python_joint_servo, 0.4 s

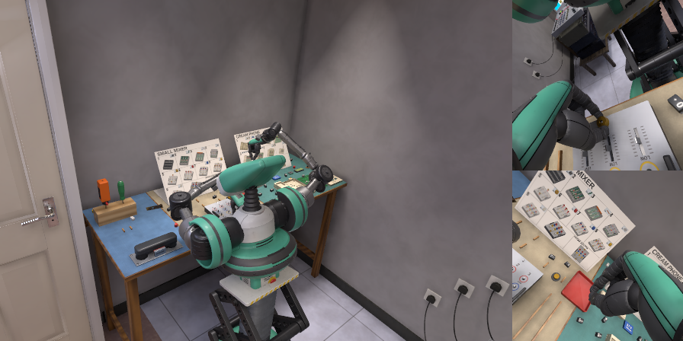R joints 130 79 -79 108 95 -90 21, 470 -335 292, 2 1 -100, 98 17 2, 0, tips 15 41 124, 17 53 126, 7 44 68, -10 41 61, -21 41 55. L joints 98 -6 -86 70 123 -93 -90, 353 -161 48, 1 -2 -100, 98 20 0, 5, tips 16 -33 125, 15 -61 126, 6 -45 63, -10 -43 56, -22 -42 51. Torso joints 191. Base. Camera -785 764 1065, 66 -60 -45, -63 -77 8
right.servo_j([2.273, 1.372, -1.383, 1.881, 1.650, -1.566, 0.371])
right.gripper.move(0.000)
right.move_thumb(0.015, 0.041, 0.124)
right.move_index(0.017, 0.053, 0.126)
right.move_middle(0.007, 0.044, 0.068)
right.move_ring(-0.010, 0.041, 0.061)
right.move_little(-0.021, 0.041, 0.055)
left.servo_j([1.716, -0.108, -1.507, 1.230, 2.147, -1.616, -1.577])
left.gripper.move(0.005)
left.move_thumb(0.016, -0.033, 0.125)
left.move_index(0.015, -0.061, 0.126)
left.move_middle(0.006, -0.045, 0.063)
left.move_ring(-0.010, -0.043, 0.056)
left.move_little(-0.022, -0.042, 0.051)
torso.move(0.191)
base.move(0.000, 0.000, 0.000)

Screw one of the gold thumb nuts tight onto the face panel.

right.servo_j([2.271, 1.372, -1.384, 1.881, 1.650, -1.563, 0.371])
right.move_thumb(0.015, 0.045, 0.122)
right.move_index(0.018, 0.050, 0.125)
right.move_little(-0.021, 0.040, 0.055)
left.servo_j([1.745, -0.292, -1.544, 1.013, 2.121, -1.887, -1.988])
left.gripper.move(0.000)
left.move_thumb(0.016, -0.044, 0.121)
left.move_index(0.018, -0.046, 0.121)
left.move_ring(-0.011, -0.042, 0.056)
